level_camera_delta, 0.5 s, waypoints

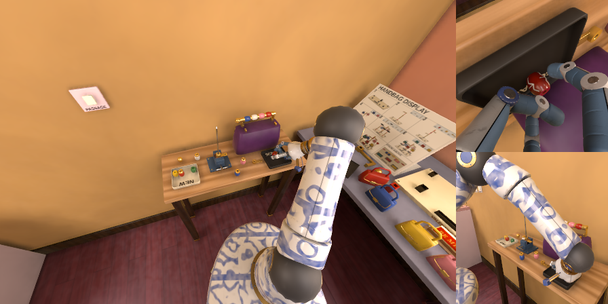R 253 659 548, -58 74 34, -65 -67 35, 43, tips 0 28 103, 27 15 147, -26 15 147. Camera 675, 0 76 66, 100 0 0

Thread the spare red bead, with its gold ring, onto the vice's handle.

R472457489500498500501t500500499i500500500m500500500
